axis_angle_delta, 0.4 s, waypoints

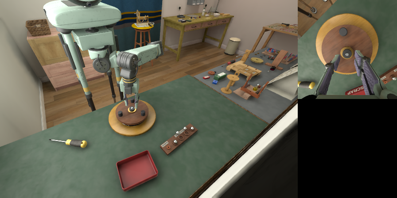R 600 9 114, 0 0 -100, 64 77 0, 41. Base. Camera 1083 -218 619, -61 43 -67, 56 83 2

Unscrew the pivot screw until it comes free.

position: -0.1 0.0 -2.4; rotation: 0.03 0.00 -1.00 1.4; gripper: 2.1
base: 0.0 0.0 0.0
